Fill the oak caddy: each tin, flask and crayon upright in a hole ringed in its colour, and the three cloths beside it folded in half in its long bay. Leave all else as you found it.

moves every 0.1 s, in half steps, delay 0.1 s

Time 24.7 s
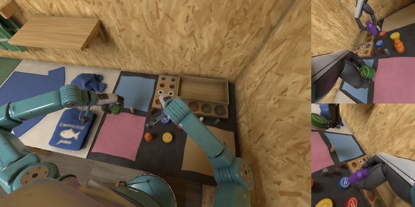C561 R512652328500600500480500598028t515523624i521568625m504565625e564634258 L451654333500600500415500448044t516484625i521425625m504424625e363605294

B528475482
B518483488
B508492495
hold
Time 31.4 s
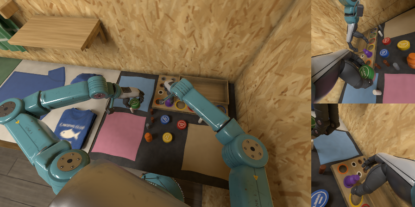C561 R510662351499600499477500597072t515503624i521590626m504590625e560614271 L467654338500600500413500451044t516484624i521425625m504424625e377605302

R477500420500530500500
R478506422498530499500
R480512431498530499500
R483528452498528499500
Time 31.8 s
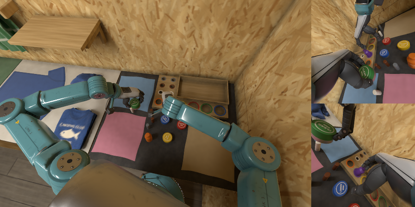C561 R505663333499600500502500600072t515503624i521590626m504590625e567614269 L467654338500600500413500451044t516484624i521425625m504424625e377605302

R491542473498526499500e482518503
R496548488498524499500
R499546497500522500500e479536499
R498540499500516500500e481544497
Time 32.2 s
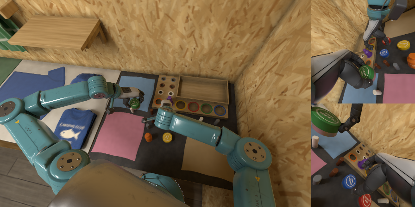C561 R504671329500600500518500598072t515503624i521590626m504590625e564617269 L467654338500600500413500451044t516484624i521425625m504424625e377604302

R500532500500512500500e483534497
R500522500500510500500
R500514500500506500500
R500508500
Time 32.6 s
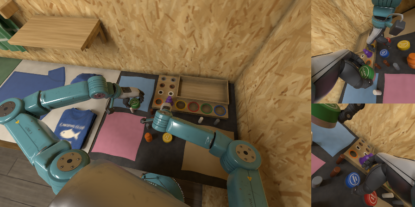C561 R503677329499600500527501596072t515503624i521590626m504590625e561624269 L467654338500600500413500451044t516484624i521425625m504424625e377604302

hold
hold
R500508500
R500518500501500498500e496522495
R498530499e492536490
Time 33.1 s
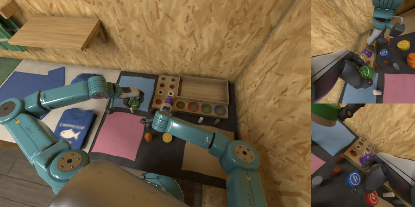C561 R504678329500600499527501596072t515503624i521590626m504590625e561625268 L467654338500600500413500451044t516484624i521425625m504424625e377605302

R498534499e492534490
R501532498e495522492
R501528498
R500520500
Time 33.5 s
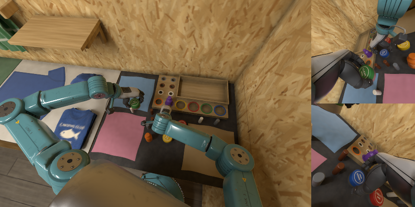C561 R503686329500600500527500596072t515503624i521590626m504590625e559632266 L467654338500600500413500451044t516484624i521425625m504424625e377605302

R500512500e496514495
R500506500e498512496
hold
hold
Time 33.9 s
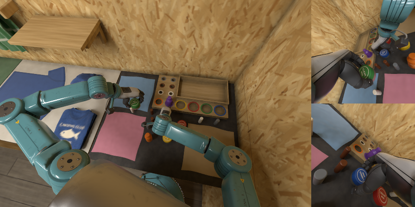C561 R503688329500600500527500596072t515503624i521590626m504590625e559634266 L467654338500600500413500451044t516484624i521425625m504424625e377605302

hold
Rt500506500i500496500m500495500
hold
Ri500496500m500495500
Rt500505500i500496500m500495500
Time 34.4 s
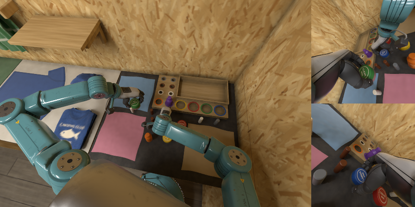C561 R503688329500600500527500596063t515508624i521587626m504586625e559634266 L467654338500600500413500451044t516484624i521425625m504424625e377605302

Rt500504500i500496500m500495500
Rt500504500i500496500m500495500
Rt500504500i500495500m500495500
Rt500504500i500495500m500495500
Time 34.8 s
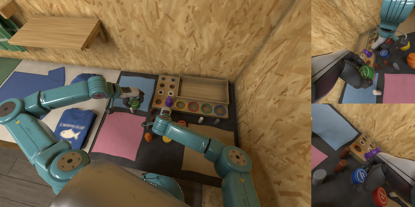C561 R503688329500600500527500596054t515512624i521582626m504580625e559634266 L467654338500600500413500451044t516484624i521425625m504424625e377605302

Rt500504500i500495500m500495500
Rt500504500i500495500m500495500
Rt500499500i500498500m500500499
Rt500505499i500497499m500498499
Rt500512499i500494499m500497499
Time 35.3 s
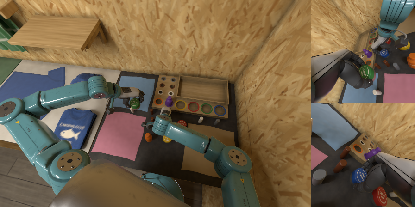C561 R503688329500600500527500596048t515514625i521577626m504577625e559634266 L467654338500600500413500451044t516484624i521425625m504424625e377605302

Rt501517497i500491498m500495499
Ri500491499
Rt501516498i500489499m500493499
hold
Ri499489498
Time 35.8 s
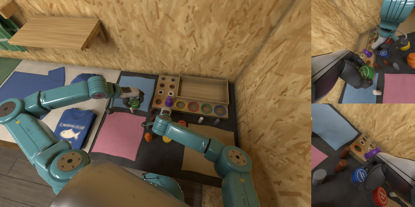C561 R503688329500600500527500596044t515517624i522576626m504576625e559634266 L467654338500600500413500451044t516484624i521425625m504424625e377605302

Rt501516497
hold
R500490500
R500478500
R500466500
R500456500
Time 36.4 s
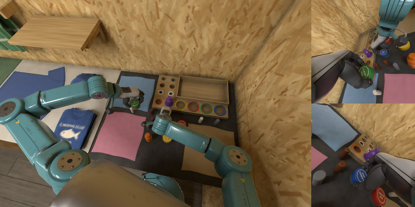C561 R503686329500600500527500596044t515516624i521576625m503575625e559633266 L467654338500600500413500451044t516484624i521425625m504424625e377605302

R500446500
R500440500
R500444500e504468509
R500452500e504460512
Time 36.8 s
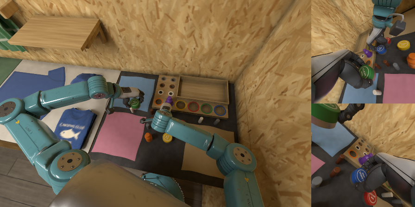C561 R504675329500600500527500596044t515516624i521576625m503575625e560629268 L467654338500600500413500451044t516484624i521425625m504424625e377605302

R498460499e503462511
R498468499e502468508
R500478500
R500486500
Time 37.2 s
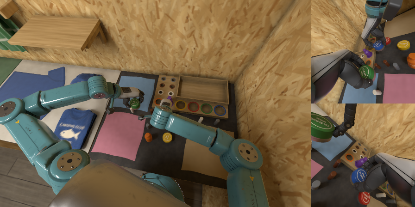C561 R503665329500600500527500596044t515516624i521576625m503575625e561621270 L467654338500600500413500451044t516484624i521425625m504424625e377605302

hold
R500496500
hold
hold
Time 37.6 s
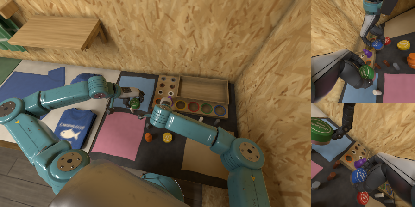C561 R503664329500600500527500596044t515516624i521576625m503575625e561620270 L467654338500600500413500451044t516484624i521425625m504424625e377605302

hold
R505500503500504500500
R527502517500512500500
R565504539502528501500
R615508558502548501500
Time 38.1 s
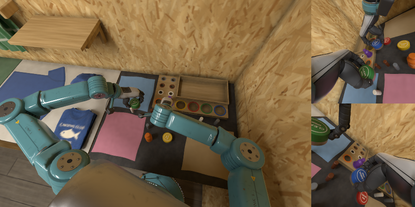C561 R507664332500600500533500594044t515516624i521576625m503575625e562620269 L467654338500600500413500451044t516484624i521425625m504424625e377605302

R658510564502564501500
R693514558502574501500
R712518539503578499500
R714520517504578498500
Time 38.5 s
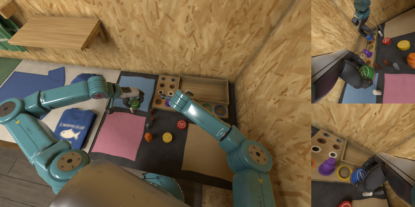C561 R542667345499600501573500568044t515516624i521576625m503575625e569621267 L467654338500600500413500451044t516484624i521425625m504424625e377605302

R695518495502570497500
R655514482502556497500
R604510481501538498500
R552506488499520497500
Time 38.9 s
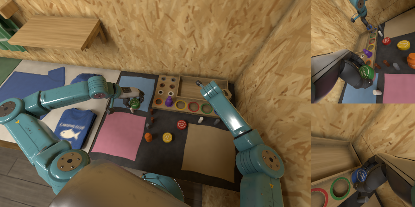C561 R580671344501600502596499528044t515516624i521576625m503575625e575622264 L467654338500600500413500451044t516484624i521425625m504424625e377605302

Lt502483497i499510499
R500498500501500498500
hold
R500500500
